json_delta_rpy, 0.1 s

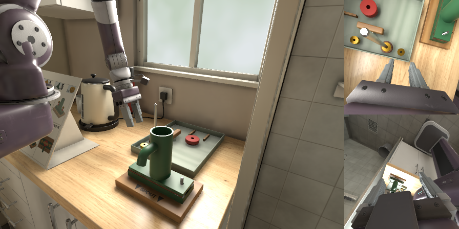R 340 -111 324, 3 43 -90, -80 -53 -28, 94. L 62 508 109, 35 2 -94, 6 -100 1, 41. Base. Camera 493 44 375, -47 81 -35, 85 52 6

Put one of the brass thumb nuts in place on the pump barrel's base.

{"right": {"position": {"x": 0.4, "y": -0.3, "z": -0.1}}, "left": {"position": {"x": 4.7, "y": 0.7, "z": -6.5}}}
